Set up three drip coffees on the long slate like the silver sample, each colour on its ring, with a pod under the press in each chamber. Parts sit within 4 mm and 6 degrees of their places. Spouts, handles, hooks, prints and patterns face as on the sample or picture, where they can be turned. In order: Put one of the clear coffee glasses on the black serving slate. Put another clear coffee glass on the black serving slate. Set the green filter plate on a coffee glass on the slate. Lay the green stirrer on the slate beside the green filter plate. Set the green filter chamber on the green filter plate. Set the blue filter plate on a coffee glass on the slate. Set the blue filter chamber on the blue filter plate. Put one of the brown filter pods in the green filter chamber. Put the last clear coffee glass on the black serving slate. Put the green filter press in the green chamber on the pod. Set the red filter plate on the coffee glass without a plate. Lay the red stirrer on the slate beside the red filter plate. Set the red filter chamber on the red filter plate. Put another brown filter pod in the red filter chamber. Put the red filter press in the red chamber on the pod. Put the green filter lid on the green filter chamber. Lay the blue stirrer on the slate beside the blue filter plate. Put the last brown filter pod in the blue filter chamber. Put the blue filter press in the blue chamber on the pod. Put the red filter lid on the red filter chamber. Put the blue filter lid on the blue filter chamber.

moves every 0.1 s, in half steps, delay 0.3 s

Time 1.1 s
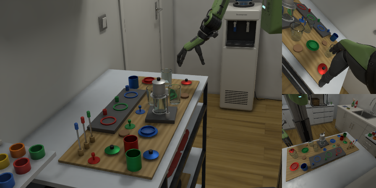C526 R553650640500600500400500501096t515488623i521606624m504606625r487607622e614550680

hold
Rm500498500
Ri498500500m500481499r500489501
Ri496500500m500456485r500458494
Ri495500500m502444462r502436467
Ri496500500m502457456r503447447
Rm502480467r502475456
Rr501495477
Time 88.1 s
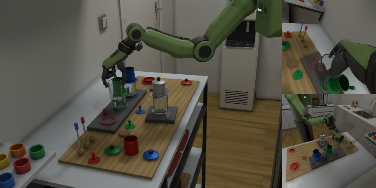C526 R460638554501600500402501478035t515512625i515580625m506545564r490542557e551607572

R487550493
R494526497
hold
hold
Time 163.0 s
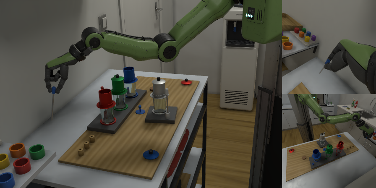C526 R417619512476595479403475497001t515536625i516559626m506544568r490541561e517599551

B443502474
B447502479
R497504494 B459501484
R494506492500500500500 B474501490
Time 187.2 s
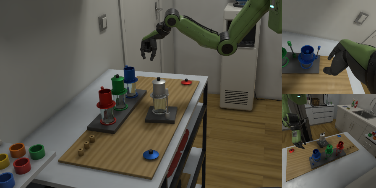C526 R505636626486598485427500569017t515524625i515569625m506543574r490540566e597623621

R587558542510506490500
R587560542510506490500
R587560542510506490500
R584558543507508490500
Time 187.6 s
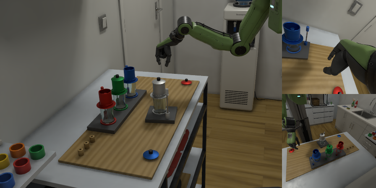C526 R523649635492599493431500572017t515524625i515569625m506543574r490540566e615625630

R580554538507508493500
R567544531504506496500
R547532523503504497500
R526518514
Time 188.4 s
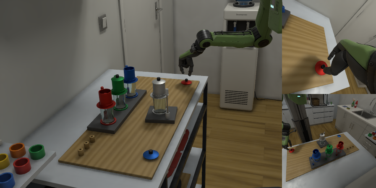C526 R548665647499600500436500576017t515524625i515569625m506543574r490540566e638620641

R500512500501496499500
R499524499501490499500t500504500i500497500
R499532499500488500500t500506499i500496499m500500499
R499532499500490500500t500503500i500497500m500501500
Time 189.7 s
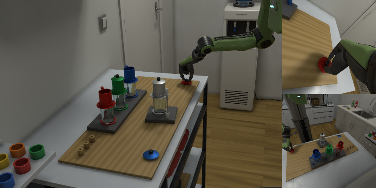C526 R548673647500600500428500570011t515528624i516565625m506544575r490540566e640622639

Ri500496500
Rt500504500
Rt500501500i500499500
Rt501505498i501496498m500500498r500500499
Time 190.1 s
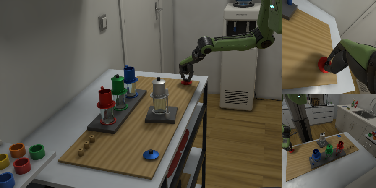C526 R548673647500600500428500570004t515533624i516561625m506544575r490540566e640621639

Rt501506498i501494498m500500497r500500497
Rt501508498i501493498
R501494499m500500497r500500497
R501482499500504500500m500500497r500500497
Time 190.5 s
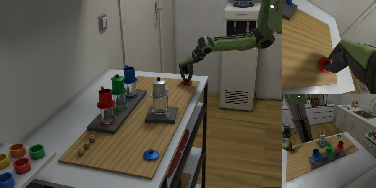C526 R548673647500600500429500570003t515534624i516560625m506544573r490540565e640621639

R500470500500510500500i501493498m500500497
R497460500500514500500m500500497r500500497
R499462499500514500500
R499470499500510500500m500500497r500501498
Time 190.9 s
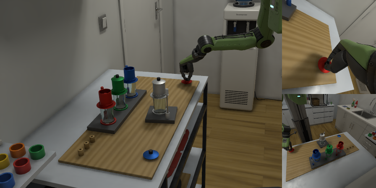C526 R548670647500600500431500572002t515534624i516560625m506544570r490540561e639621640

R499482499
R500492500500502500500m500500497r500501499
hold
hold
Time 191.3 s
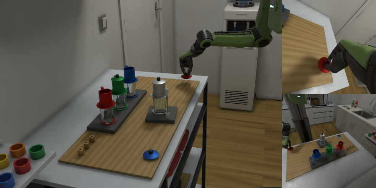C526 R547664647500600500436500577002t515534624i516560625m506544567r490541559e637620641

hold
B500500503
B500500514
B500500530
R497500497 B500500546
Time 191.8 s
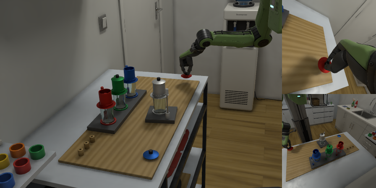C526 R547664647500600500436500577002t515534624i516560625m507544565r490542558e637620641

B500500558
B500500567
B500500573
B499500577
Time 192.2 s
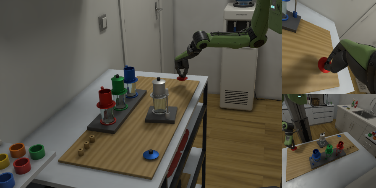C526 R537664635500600500428500569002t515534624i516560625m507544565r490542558e627621639

B499500576
B500500571
B500500563
B500500552
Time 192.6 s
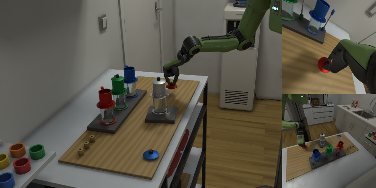C526 R522664609500600500415500552002t515534624i516560625m507544565r490542558e609621632

B500500538
B500500522
R501500501
R503500503
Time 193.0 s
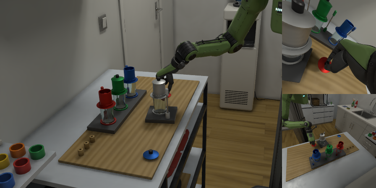C526 R515664589500600500408500539002t515534624i516560625m507544565r490542558e597621625

hold
hold
hold
R500486500500506500500
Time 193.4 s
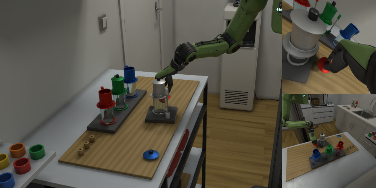C526 R515664588500600500407500537002t515534624i516560625m507544565r490542558e597620625

R497470500500512500500
R479452496500518500500
R456442494500520500500
R436434485500518500500
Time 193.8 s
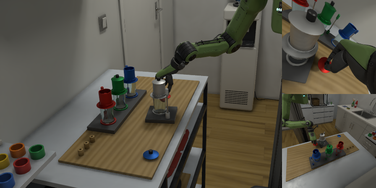C526 R515661588500600500409500541002t515534624i516560625m507544565r490542558e595620625

R426430481500514500500
R423428476500504500500
R425426472500496500500
R427428463500488500500
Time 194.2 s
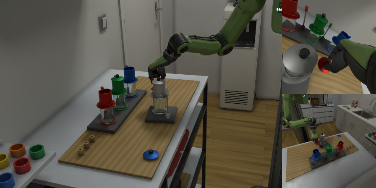C526 R503648585500600500415500552002t515534624i516560625m507544565r490542558e582620616

R427432457500482500500
R424448446500474500500
R420464439500468500500
R418476432500466500500
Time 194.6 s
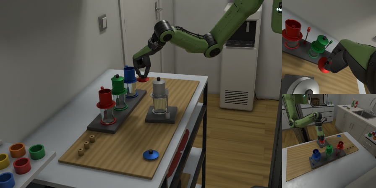C526 R486632577501600500410500544002t515534624i516560625m507544565r490542558e567616604

R418480429500466503500
R420486428500468503500
R421492432500470503500
R428506442499476501500
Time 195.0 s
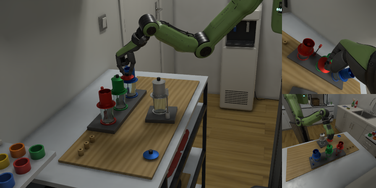C526 R471628564501600500403501525002t515534624i516560625m507544565r490542558e555611589

R438518451499480501500
R456524468499486501500
R471522481500492503500
R487514493
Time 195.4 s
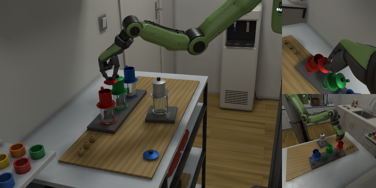C526 R455629551501600500400501505002t515534624i516560625m507544565r490542558e547602577

hold
R501500499500500500500
hold
hold
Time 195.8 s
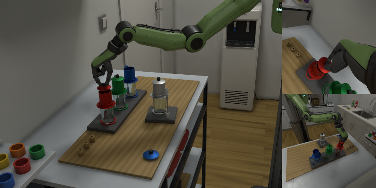C526 R453631550500600500400500503002t515534624i516560625m507544565r490542558e545599574

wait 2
R501506501
R501510501
R501512501
R500510500
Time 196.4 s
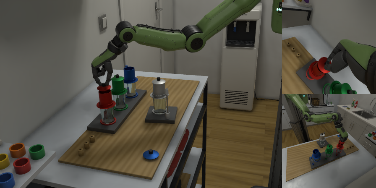C526 R453631550500600500400500503002t515534624i516560625m507544565r490542558e545599574

R500512500
R500510500
R500508500
R500506500t500505499i501495499r500501499
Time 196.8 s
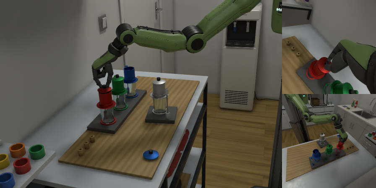C526 R453634550500600500400500503002t515534624i516560625m507544565r490542558e546600574

Rt500502500i500498500r500501500
Rt500499500i500501500r500499500
Rt500498500i499502500r500499501
Rt500497500i499503500
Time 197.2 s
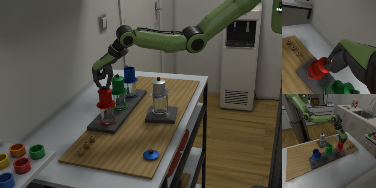C526 R453635550500600500400500503003t515534625i516560626m507544565r490542558e546600574

Rt500496500i499504500
Rt500494500i500508500m500499504r500499503
Ri500508500m500499505r500499505
Ri500504500m500500504r500499506
Ri499500500m500500502
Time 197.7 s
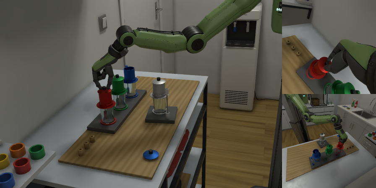C526 R453635550500600500400500503008t515530625i515563626m507544565r490541558e546600574

R500498500i500498500m500500502r500500503
R500484500m500500502
R501470496t500498500i500501500m500500502
R514458480500496500500m500500502
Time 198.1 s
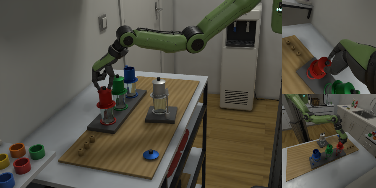C526 R453635550500600500400500503014t515526624i515569626m507543570r490540565e546600574

R528456460500488500500m500500502
R546466436503478500500m500500502
R558484420504470501500m500501502
R564512411506464500500
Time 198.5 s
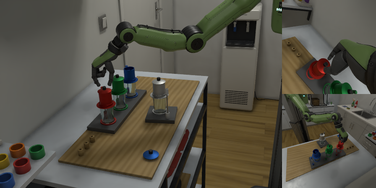C526 R454629548500600500400500501016t515525625i515569626m507543572r490540566e546600573

R561534414506464500500
R558554417504464499500
R555566420504464501500
R555570423504464501500
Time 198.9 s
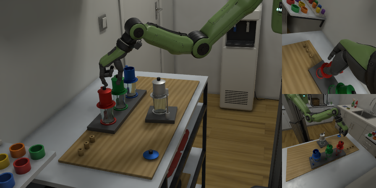C526 R467629530499600503403500476017t515525624i515570626m507544574r490540566e553607566

R555570423503464503500
R555570423503466503500
R555570423503466503500
R555570426503468500500
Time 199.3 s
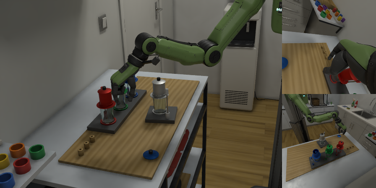C526 R478643515497600506412500452017t515525624i515570626m507544574r490540566e562613559

R554568427501470501500
R547560434501474501500
R540550444501478501500
R529534461501484501500
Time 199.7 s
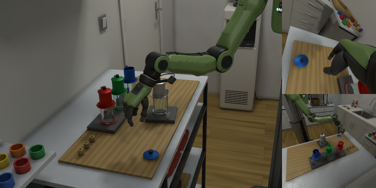C526 R488655501494600507424500435017t515525624i515570626m507544574r490540566e571617552

R519522474500490500500
R510510487
hold
hold
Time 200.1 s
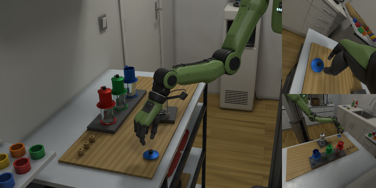C526 R496665491492599507434500425017t515525624i515570626m507544574r490540566e574617548

hold
R500510500
R500522500t500503500i500496500
R500530500500502500500t501505499i501494499m500500499
R499530499t500503500i500496500m499500500
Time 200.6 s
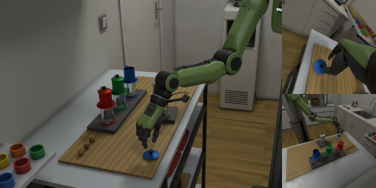C526 R496666490492599507434500425017t515525624i515570626m507544574r490540566e574617547

R500526500t500504499i500496499
R500520500t500498500i500501500
Rt500499500i500501500m500500501
R500504500
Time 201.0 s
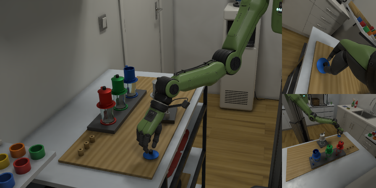C526 R496672490492599507434500425010t515529624i515564625m506544574r490540566e574616547

hold
Rt500504500i500496500
hold
Rt500504500i500495500
Rt500503500i500495500
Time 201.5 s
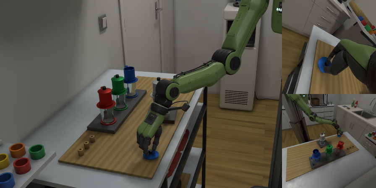C526 R496673490492599507434500425012t515528624i515566625m506544574r490540566e573616547

Rt500503500i500495500
Rt500503500i501495500
Rt500501500i500498499
Rt500505499i501494498m500500498r500500499
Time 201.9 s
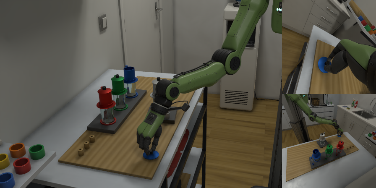C526 R496673490492599507434500425005t515532624i516560626m506544575r490540566e573616547

Rt501506498i501493497m500500497r500500497
Rt501508498i501493498
R500492500m500500497r500500497
R500478503m500500497r500500497
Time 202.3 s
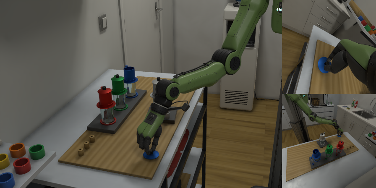C526 R496673490492599507434500425004t515532624i516558625m506544573r490540565e573616547

R497464517499504501500i501493498m500500497
R494456544500510500500m500500497r500500497
R487452571500518500500
R483452592500524500500m500500497r500501498
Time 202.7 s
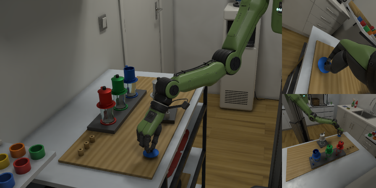C526 R496670491492599507433500426003t515533624i516558625m506544570r490540561e574617548

R483452601500528500500
R480452604500530500500
R480452604501532499500m500500498r500501499
R480452604501534499500
